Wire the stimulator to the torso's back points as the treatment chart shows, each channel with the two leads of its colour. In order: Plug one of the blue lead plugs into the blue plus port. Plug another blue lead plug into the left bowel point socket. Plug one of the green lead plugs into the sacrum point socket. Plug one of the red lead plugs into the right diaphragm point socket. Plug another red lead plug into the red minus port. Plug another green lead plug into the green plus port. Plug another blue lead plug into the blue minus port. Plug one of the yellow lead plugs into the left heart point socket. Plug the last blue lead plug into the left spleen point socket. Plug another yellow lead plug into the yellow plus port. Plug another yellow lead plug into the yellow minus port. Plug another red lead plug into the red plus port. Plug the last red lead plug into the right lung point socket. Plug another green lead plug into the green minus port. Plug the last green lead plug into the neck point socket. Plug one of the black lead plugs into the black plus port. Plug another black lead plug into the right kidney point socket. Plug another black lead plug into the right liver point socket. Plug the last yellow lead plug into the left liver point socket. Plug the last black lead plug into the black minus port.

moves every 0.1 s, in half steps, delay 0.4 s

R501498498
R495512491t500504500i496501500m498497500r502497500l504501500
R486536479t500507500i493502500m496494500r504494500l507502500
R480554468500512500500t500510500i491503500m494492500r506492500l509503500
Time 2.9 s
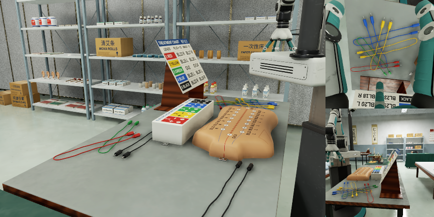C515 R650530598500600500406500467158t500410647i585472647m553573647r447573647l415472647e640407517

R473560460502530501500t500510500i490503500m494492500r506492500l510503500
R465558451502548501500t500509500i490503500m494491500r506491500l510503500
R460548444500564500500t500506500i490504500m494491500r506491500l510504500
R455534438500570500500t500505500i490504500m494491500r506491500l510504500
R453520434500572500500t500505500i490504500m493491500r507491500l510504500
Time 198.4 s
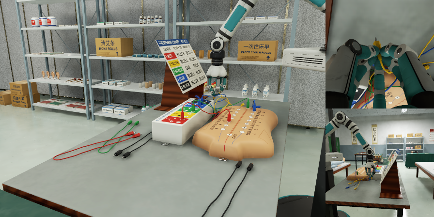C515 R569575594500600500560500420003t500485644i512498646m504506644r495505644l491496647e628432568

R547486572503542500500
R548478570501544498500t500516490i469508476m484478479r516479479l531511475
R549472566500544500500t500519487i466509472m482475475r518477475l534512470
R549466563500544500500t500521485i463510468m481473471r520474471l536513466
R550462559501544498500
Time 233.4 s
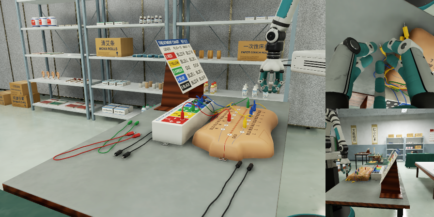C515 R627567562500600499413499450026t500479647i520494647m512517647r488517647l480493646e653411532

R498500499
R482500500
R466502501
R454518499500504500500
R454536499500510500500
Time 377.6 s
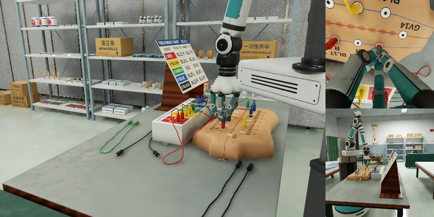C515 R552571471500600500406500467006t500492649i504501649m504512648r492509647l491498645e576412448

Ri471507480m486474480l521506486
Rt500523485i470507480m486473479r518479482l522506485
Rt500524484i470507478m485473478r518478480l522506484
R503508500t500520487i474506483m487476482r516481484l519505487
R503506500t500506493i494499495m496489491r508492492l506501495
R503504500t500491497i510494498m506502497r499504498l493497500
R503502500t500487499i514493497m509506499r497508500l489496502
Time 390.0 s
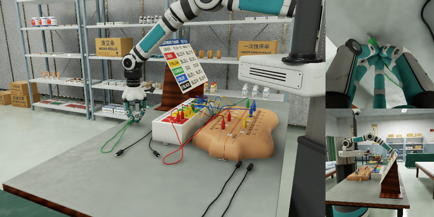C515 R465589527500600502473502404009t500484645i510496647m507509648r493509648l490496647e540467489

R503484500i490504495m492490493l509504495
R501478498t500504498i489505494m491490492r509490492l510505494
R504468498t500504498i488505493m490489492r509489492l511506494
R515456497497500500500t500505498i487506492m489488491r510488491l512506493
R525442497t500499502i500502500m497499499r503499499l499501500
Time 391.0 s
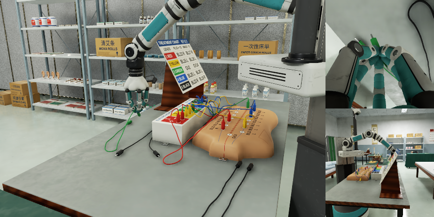C515 R470573527500600500473500404008t500485647i509496648m507508649r493508649l491496647e545452489

R580418493498558499500t500523483i468512473m476468472r523469472l531511474
R597444491498562499500t500528478i463512465m472464462r527464462l537513465
R610468492498562499500t500524482i467511470m475468468r525469468l533511471
R616486491500560497500t500520486i471510476m479473474r522473474l528510477
R616500491500560497500t500504498i493503496m493492494r508492494l506503496
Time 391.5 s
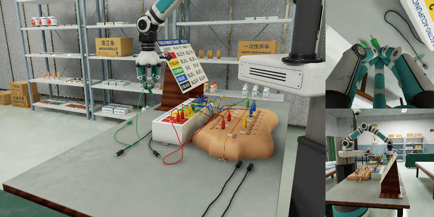C515 R486548526499600500441500419002t500490646i507498646m506506648r494506648l492498646e561428484

R614516490498560499500
R600532491498560499500
R568552493501560498500m492491494
R534562497501554498500
R514554499500538500500
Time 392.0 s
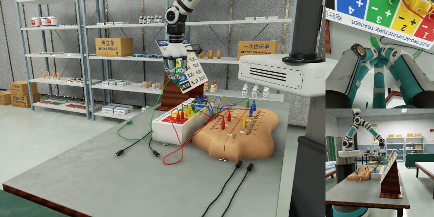C515 R517545524499600500407499464003t500488647i507498647m506506649r493506649l492498646e579414480

R506538499500524500500r509490493
R504516498500512500500
hold
hold
Rl508502496
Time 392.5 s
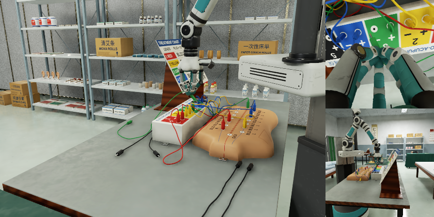C515 R526559523500600500400500506004t500488647i507498647m505506649r493507649l492497646e577417484

R501500498m492489493
R500502497
R498502496r510489493
R495506496
R495510496
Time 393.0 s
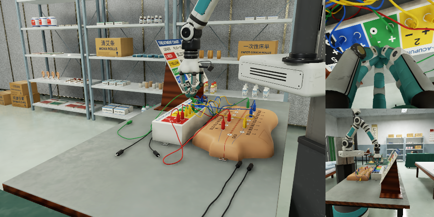C515 R526560523500600500400500508005t500488647i507497647m505507650r493507650l492498646e576417484

R495514496
R498514496m491489493r509489493
R500508497
Rl507503496
hold
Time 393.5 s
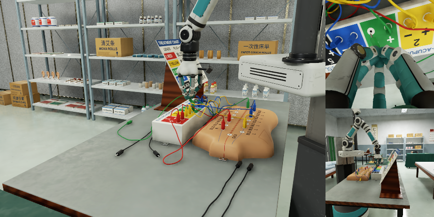C515 R524563522500600500400500508005t500488647i507497647m506507650r493508650l493497646e574419485

hold
hold
hold
hold
hold
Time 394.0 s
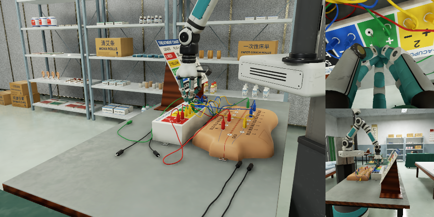C515 R524564522500600500400500508006t500488647i507497647m506507651r493508651l493497646e573420485

R505498497
R507500498
hold
R504502498
R501504498
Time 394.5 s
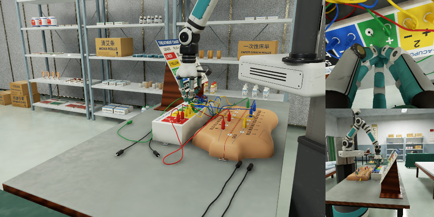C515 R524564522500600500400500508006t500488647i507497647m506508651r493508651l493497646e573419485

R502504501
R506504499
R510504498
R513498497
R518494497t500507496i491503494m490488492r510489492l509503495
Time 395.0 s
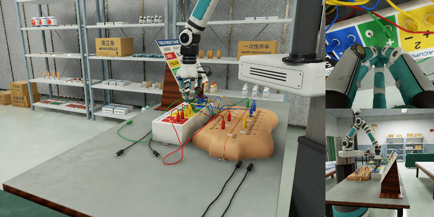C515 R524565522500600500400500508006t500488647i507497647m506508651r493508651l493497646e573420486

R523494498t500508496i490504494r511488492
R523494498i489504494m489486491r511487491l510503494
R525496497t500509495i488504493m488485490r512485490l511504493
R528500497t500510495i487504492m487484489r513484489l512505492
R528502497t500511494i486505490m486483488r514484488l513505491
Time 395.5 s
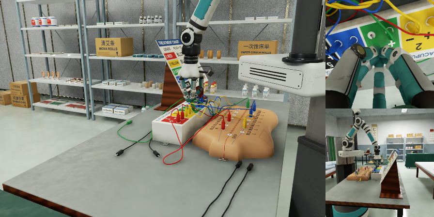C515 R527564522499600500400499508004t500488647i507498646m506507650r493507650l493497646e575419485

R524504496i487505491m487485489r514485489l512505492
R517508498t500507496i492503495m490490493r510490493l507503495
R508510499l507503496
R504514498t500508496i491504494m490488492r511488492l508504495
R504516498t500509495i490504493m489487491r512487491l509504494
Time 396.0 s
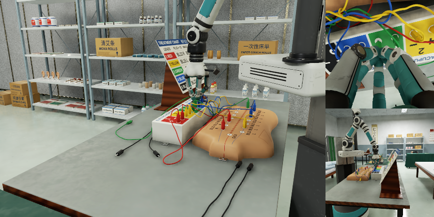C515 R532563522499600500400499508003t500488647i506497646m506506650r493506650l493497646e578417485

R504518498t500510495i489505493m488486491r513487491l511505493
R504518498t500511494i487505491m487485489r513486489l512505492
Rt500512494i486505491m486485489r514485489l513506492
R507516498t500512493i485506490m485484487r515484488l514506491
Rt500513493i485506490m485483487r516483487l515507490
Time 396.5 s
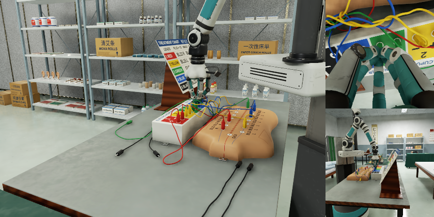C515 R533565522499600500400499508003t500487647i506497646m507505650r493505650l493496646e577418486

Rt500512493i486506491m486485488r514485488l513506491
Rt500511494i488505492m487487490r513487490l511505493
R507514498t500506496i493504495m491493493r509493493l505503496
R507512498t500498498i505500498m499504496r499506498l495500499
R507510498t500493499i512497500m507514499r495512497l487498500
R507504498t500493500i514497501m506513497r492515499l487497501
R504480498i511497502m506511498r494512497l489497502
R503454500t500498500m503504498r497505499l495498501
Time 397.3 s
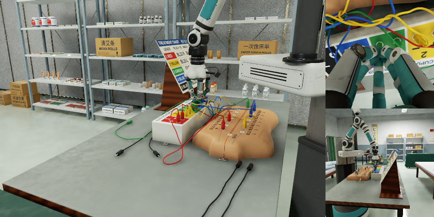C515 R533566522499600500400499508005t500486647i507497646m507505650r493505649l493496645e576418486

R501438498m501501500
R503436497r500499501
R503446500
R503460500
R503478500i499500500
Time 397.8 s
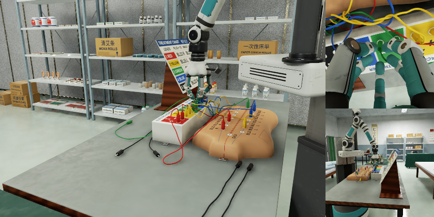C515 R533559522500600500400500508027t500480647i520493647m513517646r487518646l480493646e581414482

hold
hold
hold
hold
hold
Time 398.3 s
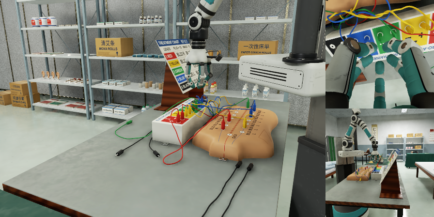C515 R533550522500600500400500508026t500480646i519493647m512517647r487517647l480493646e585411478

B501500500
B502499500
B503498500
B504498500
B505498500
B505498500
B506497500
B507496500
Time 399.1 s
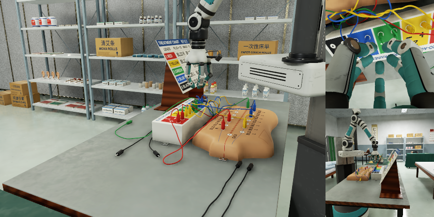C515 R534550523500600500400500508026t500480646i519493647m512517647r487517647l480493646e586411480

B508496500
B508496500
B508496500
B509496500
B509496500
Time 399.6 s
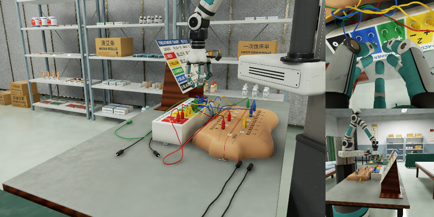C515 R534550527500600500400500508026t500480646i519493647m512517647r487517647l480493646e586411484

B510495500
B510495500
B509495500
B509496500
B509496500
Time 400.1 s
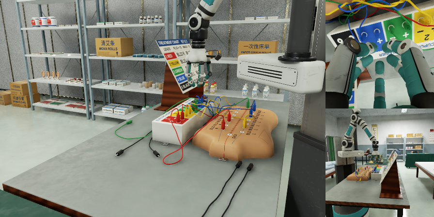C515 R534550532500600500400500508026t500480646i519493647m512517647r487517647l480493646e587411489

B509496500
B508496500
B508496500
B507496500
B507497500
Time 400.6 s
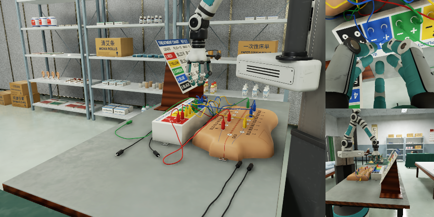C515 R535550538500600500400500508026t500480646i519493647m512517647r487517647l480493646e587411495

B506497500
B505498500
B504498500
B503498500
B502499500
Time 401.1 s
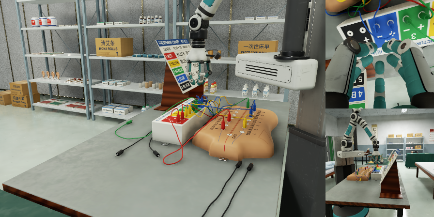C515 R536550542500600500400500508026t500480646i519493647m512517647r487517647l480493646e588411499

B502500500
R501498498
hold
hold
hold
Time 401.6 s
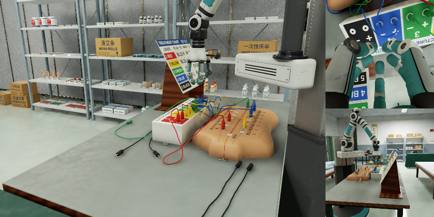C515 R536550544500600500400500508026t500480646i519493647m512517647r487517647l480493646e588411501

hold
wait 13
R477498494
R448500488500498500500
R422500485500486500500
R403498483500474500500
